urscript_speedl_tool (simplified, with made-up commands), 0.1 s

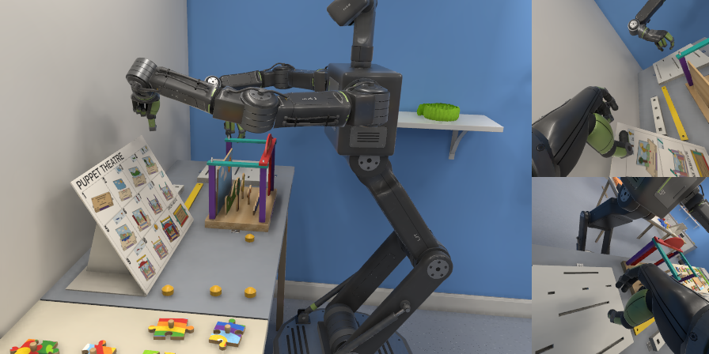R -109 462 1806, 5 100 -6, 70 -8 -71, 42, tips 15 18 125, 23 76 125, 6 75 125, -10 40 66, -21 40 59. L -312 310 1338, -6 96 26, 20 27 -94, 26, tips 16 -18 107, 16 -76 108, 6 -43 74, -10 -40 66, -21 -39 59. Base. Camera 1413, 1 32 95, 100 -2 0

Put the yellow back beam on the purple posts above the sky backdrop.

right: speedl(in_tool([0.000, 0.000, 0.000, 0.00, 0.00, 0.00]), a=5)
right: rq_move(142)
right: set_thumb([0.000, 0.000, 0.000])
right: set_index([0.000, 0.000, 0.000])
right: set_middle([0.000, 0.000, 0.000])
right: set_ring([0.000, 0.000, 0.000])
right: set_little([0.000, 0.000, 0.000])
left: speedl(in_tool([-0.001, 0.003, -0.004, 0.00, 0.00, 0.00]), a=5)
left: rq_move(184)
left: set_thumb([0.000, 0.000, 0.000])
left: set_index([0.000, 0.000, 0.000])
left: set_middle([0.000, 0.000, 0.000])
left: set_ring([0.000, 0.000, 0.000])
left: set_little([0.000, 0.000, 0.000])
set_base([-0.025, -0.056, 0.52])
